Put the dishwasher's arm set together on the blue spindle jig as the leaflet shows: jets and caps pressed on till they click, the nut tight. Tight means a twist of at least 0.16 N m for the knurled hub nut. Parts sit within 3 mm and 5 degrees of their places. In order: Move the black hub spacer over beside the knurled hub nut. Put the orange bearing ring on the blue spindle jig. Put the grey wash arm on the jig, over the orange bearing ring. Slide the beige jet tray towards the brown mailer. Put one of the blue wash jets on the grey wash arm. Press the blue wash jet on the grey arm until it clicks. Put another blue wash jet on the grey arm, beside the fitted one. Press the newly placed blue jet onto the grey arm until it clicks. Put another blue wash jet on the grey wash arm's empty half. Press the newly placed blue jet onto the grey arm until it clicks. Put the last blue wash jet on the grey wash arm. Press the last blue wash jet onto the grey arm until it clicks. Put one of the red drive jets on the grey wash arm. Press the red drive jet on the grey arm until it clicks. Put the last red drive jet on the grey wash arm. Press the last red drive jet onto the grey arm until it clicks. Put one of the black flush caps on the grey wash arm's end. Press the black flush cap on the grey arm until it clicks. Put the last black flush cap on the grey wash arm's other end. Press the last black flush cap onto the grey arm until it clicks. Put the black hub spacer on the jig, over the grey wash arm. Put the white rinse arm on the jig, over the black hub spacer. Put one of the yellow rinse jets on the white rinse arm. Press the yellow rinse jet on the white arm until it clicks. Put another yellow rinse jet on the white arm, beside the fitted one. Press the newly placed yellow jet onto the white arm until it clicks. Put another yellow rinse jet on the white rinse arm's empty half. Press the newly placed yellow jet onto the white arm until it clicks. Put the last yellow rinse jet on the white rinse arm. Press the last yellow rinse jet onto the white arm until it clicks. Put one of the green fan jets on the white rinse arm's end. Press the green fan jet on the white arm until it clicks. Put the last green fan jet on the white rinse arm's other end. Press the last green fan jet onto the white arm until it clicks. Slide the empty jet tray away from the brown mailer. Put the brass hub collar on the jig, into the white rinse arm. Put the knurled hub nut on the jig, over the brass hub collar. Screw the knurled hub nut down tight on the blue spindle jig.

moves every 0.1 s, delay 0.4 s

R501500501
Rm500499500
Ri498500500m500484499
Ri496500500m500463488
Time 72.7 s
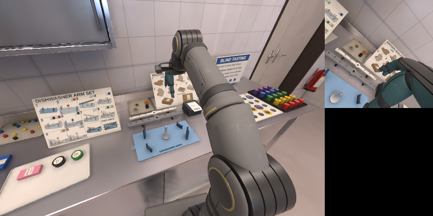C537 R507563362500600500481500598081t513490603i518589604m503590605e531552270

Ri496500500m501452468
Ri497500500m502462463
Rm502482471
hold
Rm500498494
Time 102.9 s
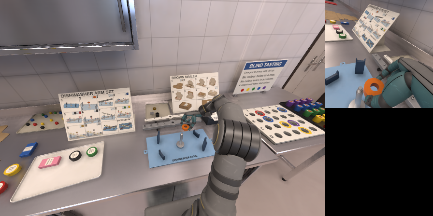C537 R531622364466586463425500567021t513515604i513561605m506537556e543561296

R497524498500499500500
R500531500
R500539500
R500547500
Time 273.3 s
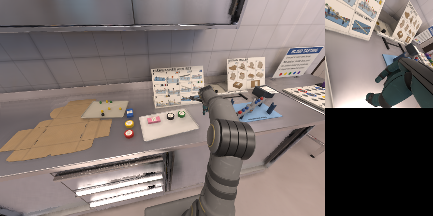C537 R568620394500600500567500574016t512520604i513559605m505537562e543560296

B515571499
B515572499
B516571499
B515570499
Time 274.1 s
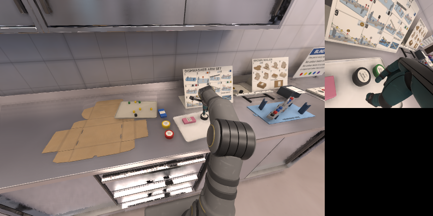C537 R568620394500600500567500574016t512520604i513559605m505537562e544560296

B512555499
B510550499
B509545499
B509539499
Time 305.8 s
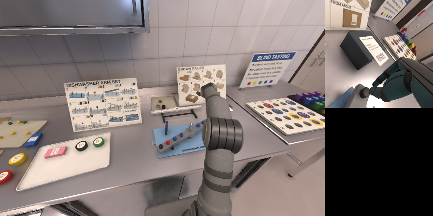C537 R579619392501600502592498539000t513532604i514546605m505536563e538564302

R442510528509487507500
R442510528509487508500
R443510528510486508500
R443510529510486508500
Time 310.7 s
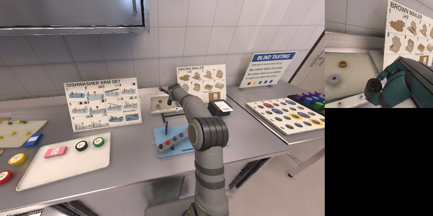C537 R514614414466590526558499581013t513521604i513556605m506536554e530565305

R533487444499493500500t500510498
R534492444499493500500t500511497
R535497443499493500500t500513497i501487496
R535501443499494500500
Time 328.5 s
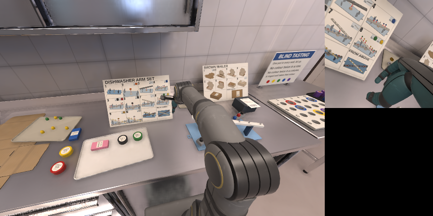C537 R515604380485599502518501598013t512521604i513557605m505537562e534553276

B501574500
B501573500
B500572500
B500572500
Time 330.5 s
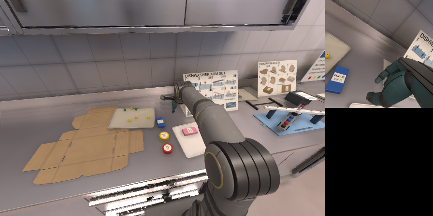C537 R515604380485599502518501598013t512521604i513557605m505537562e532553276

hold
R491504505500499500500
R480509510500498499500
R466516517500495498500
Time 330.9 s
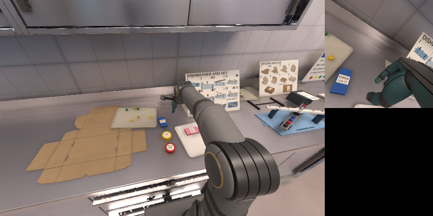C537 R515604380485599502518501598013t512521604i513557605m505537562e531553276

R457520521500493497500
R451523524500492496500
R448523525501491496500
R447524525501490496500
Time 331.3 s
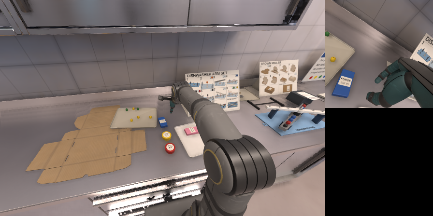C537 R509607383486599501516501599013t512521604i513557605m505537562e531554280

R447524525501489495500
R447524525501489495500
R448524525501490495500
R448524525501491496500
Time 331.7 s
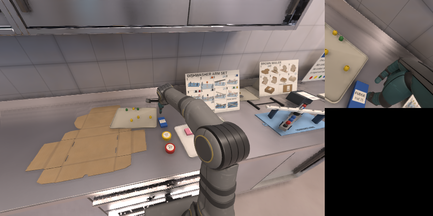C537 R495614390490600500507501600013t512521604i513557605m505537562e530557289

R450524524501492497500
R456521521501493497500
R465517517501495498500
R479510510
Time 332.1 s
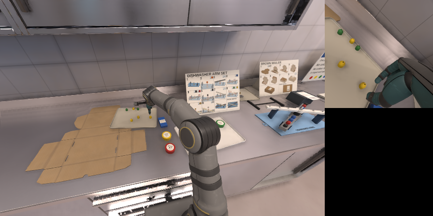C537 R475623399497600499493500600013t512521604i513557605m505537562e522568307

hold
R498500502
R500500501
hold
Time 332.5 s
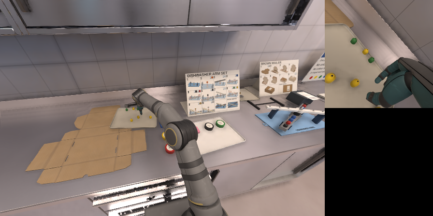C537 R462629405500600500487500599013t512521604i513557605m505537562e513579315

hold
R496505499500499500500
R492511498
R489518498
R490520498
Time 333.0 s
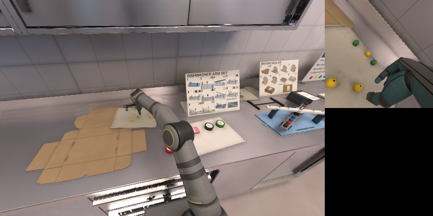C537 R461629406500600500487500599013t512521604i513557605m505537562e512580315

R494520499
R497518499t500503500i500498500
R499512500t500505500i500496500
Rt500505500i500496500
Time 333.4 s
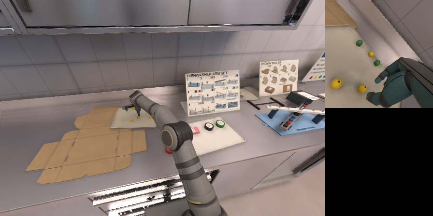C537 R459632405500600500486500599013t512521604i513557605m505537562e511581316

Rt500504500i500495500
R501500500499499500500i500497499
Rt501506498i501493498m500500498
Rt501511496i502490496m500500497
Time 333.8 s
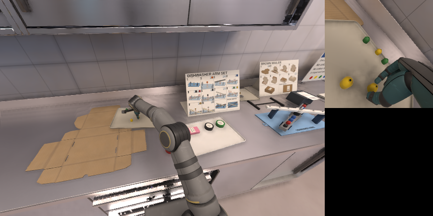C537 R457639405500600500486500599011t512523604i513556605m505537562e510583316

Rt501512496i502490497
Rm500500497
Ri501490497m500500497
hold
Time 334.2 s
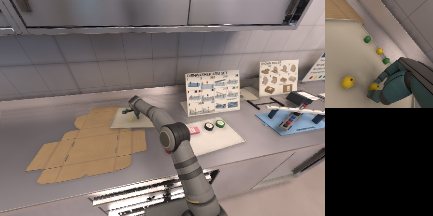C537 R457639405500600499485501599006t513526604i513552605m505537561e510584317

R501499499m500500497
hold
hold
R501499500m500500498
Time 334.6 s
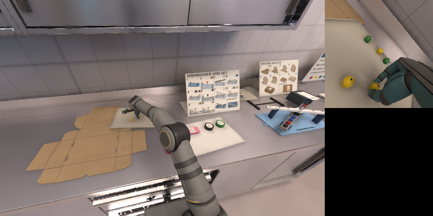C537 R457639405500600499485501599004t513528604i513552605m505537558e510584317

hold
hold
R501495500m500501498
R502488500
R507474501
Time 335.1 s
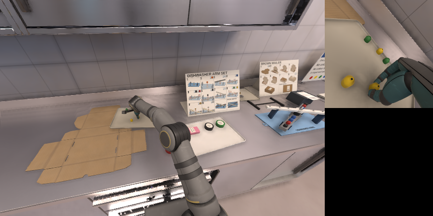C537 R457639405500600499485501599005t513527604i513552605m505537555e510583316

R515462503
R525451505
R532447506
R536444506
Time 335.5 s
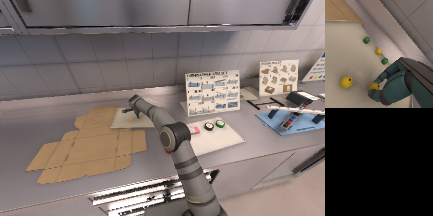C537 R458636405500600499485501599005t513527604i513552605m505538553e510582316

R537445506
R533451506
R527460505
R517475503
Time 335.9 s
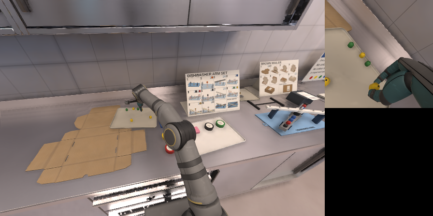C537 R466621407500600500485500599005t513527604i513552605m505538552e514579315

R509488501
hold
hold
hold
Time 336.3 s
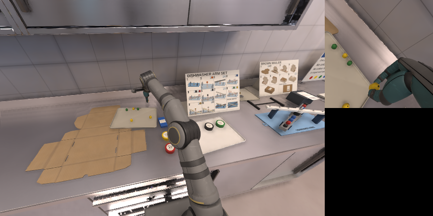C537 R476605408500600499485500599005t513527604i513552605m505538552e517578315

B500499500
B499493500
B497485500
B495477500
B494470500
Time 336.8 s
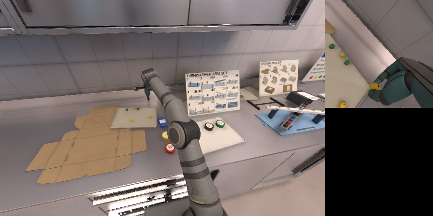C537 R477604408500600499485501599005t513527604i513552605m505538552e517578316

R501499500 B493463500
B492456500
B490450501
B489445501
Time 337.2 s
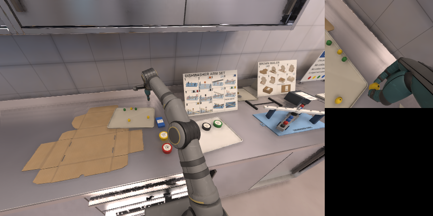C537 R477604409500600499485501599005t513527604i513552605m505538552e519578316

B489440500
B488436500
B487433500
B487431500
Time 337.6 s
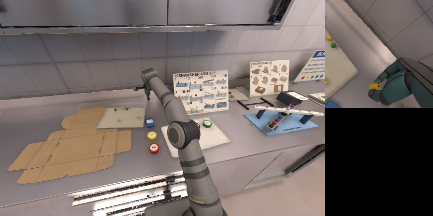C537 R477604409500600499485501599005t513527604i513552605m505538552e517579316

B487430501
B487430501
B487430500
B487432500
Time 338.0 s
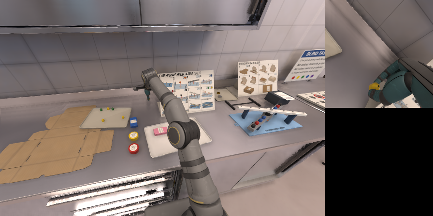C537 R477604409500600499485501599005t513527604i513552605m505538552e521579316

B487434501
B488438501
B489442500
B490447500
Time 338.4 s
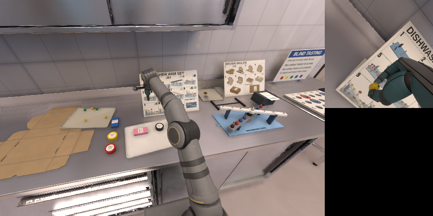C537 R477604409500600499485501599005t513527604i513552605m505538552e517579316

B491452500
B492458500
B493465500
B494473500
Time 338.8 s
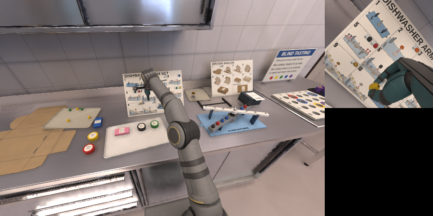C537 R477604409500600499485501599005t513527604i513552605m505538552e516579316

B496480500
B498488500
hold
hold
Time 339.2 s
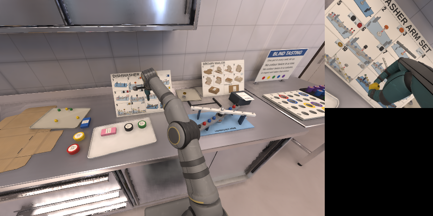C537 R477604409500600499485501599005t513527604i513552605m505538552e516579316

hold
hold
R503500500
R514500499500503500500
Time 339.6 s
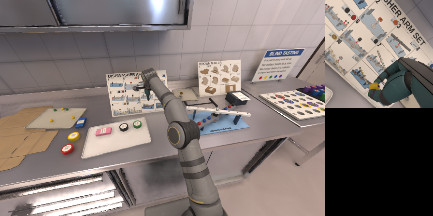C537 R477604409500600499485501599005t513527604i513552605m505538552e516579316

R529501498500506500500
R547502497500511500500
R559503495500515500500
R566504495500519500500
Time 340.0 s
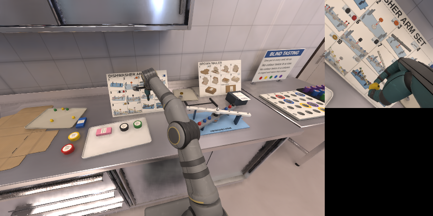C537 R477604408500600499485501599005t513527604i513552605m505538552e518578315

R569504495500521500500
R568504495500523500500
R567504495500523500500
R566504495500523500500
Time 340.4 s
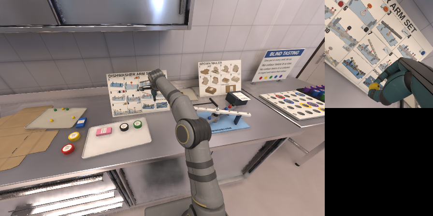C537 R490604408500600500495500600005t513527604i513552605m505538552e524571311

R566504495500523500500
R567504495500524500500
R568504495500523500500
R569504495500522499500
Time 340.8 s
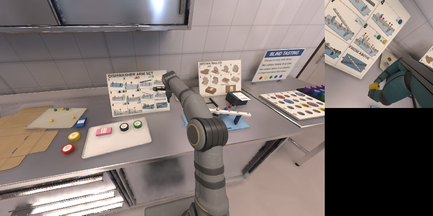C537 R513606406500600500521500598005t513527604i513552605m505538552e530565304

R568504495499520499500
R560504496499516500500
R550503497500512500500
R531501498
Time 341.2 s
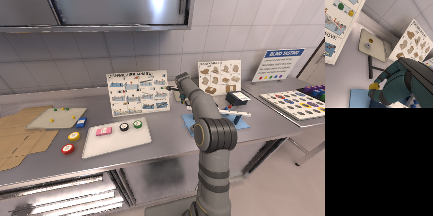C537 R535607404499600500547500589005t513527604i513552605m505538552e534563302

hold
R505500500500501499500
hold
hold
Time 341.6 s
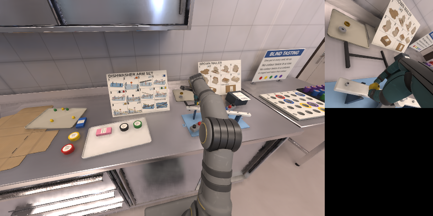C537 R556609403499600500563501577005t513527604i513552605m505538552e537564302

R500500500
R498503501499500500500
R496508503498500501500
R495512504497500501500
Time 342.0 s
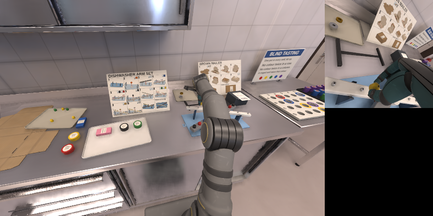C537 R560609402500600500565500576005t513527604i513552605m505538552e538564303

R496514504497500501500
R497513503
R499513501
R499510500
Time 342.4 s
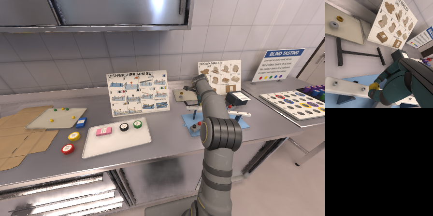C537 R559611403500600499566501576005t513527604i513552605m505538552e538565303

hold
R500502500
hold
hold
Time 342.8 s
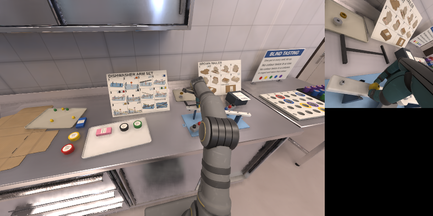C537 R558615404499600496566503575005t513527604i513552605m505538552e538566305

Rt501505499i501495499
Rt500501500i500499500
Rt500499500i500501500
R500499501t500498500i500501500
R501491500502500499500t500498500i500502500
R502484500503500499500t500498500i500502500
R502485500503500499500
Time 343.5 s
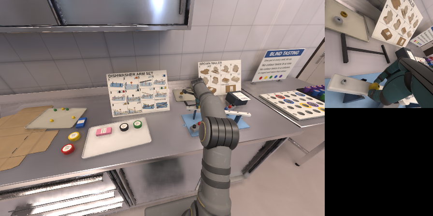C537 R558616404499600497566503575006t513527604i513552605m505538552e538566305

Rt500502500i500498500m500499510
Rt500504500i500496500
R500499500
Rt500504500i500496500m500500503
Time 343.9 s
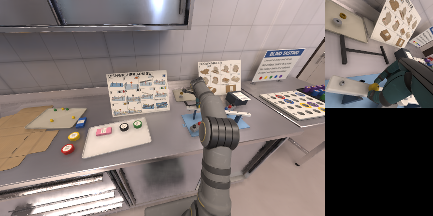C537 R558614404500600498566501576009t512525604i513554605m505538552e538566304

Rt500504500i500496500
Ri500496500
Rt501500500i500499500
R500501500t501505499i501495499m500500499
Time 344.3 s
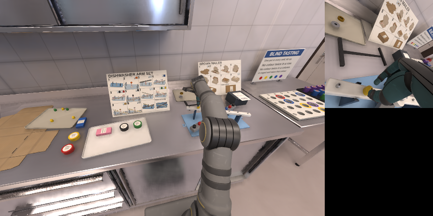C537 R559612404500600500566500576005t512527604i513552605m505537562e538565304

R500503500t500499500i500499500m499500500
R500505500t500504499i501495499m500500499e504500500
R500507500t500499501i500501501m500500501
R501509500t500501499i500498499
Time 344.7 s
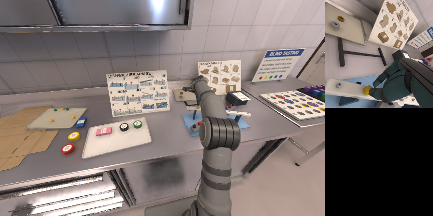C537 R558612404500600500566500576000t513530604i513548605m505537562e537565304

R501510500t500505499i500495498m500500499
R500510501i501495498m500500497
R500509501
Rm500500497
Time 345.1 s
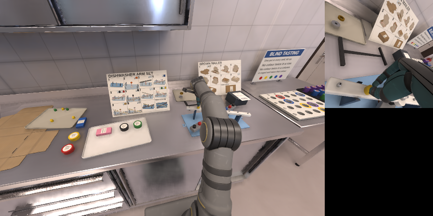C537 R558613404500600500566500576000t513532604i514546605m505537562e538565304

hold
hold
R501501501
R499493501
